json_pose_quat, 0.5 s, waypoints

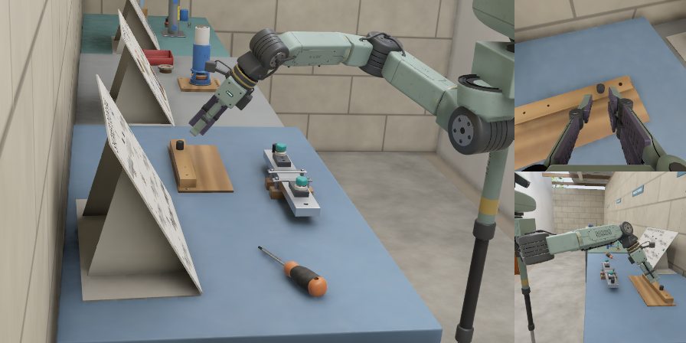R 829 -192 88, 58 -18 -79, -30 -95 0, 27. Base. Camera 1055 1682 681, -18 -92 -35, -98 17 7
{"arm": {"position": [0.829, -0.192, 0.088], "rotation": [0.050, 0.935, -0.143, 0.319], "gripper": 0.027}, "base": [0.000, 0.000, 0.000]}

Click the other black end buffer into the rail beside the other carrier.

{"arm": {"position": [0.867, -0.205, 0.064], "rotation": [0.047, 0.939, -0.147, 0.307]}}
